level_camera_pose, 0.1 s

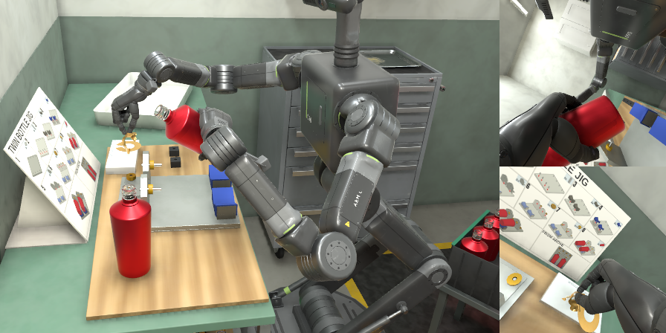R -346 625 1404, 0 100 0, -99 0 -13, 0, tips 15 39 124, 16 53 126, 6 44 72, -10 41 64, -21 39 58. L -77 500 1089, -41 67 62, -21 59 -78, 69, tips 16 -1 124, 21 -86 125, 4 -85 126, -12 -86 122, -28 -92 108. Base. Camera 762, 2 46 89, 100 -5 0
R413656601500600500401500487000t500500500i500500500m500500500r500500500l500500500 L481625522459567562479559422069t500500500i500500500m500500500r500500500l500500500 B500500500

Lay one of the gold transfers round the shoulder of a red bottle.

Rt500501500i500499500 L483631517447566553476549416054t499440485i500529495m501515498r501508499l500502500
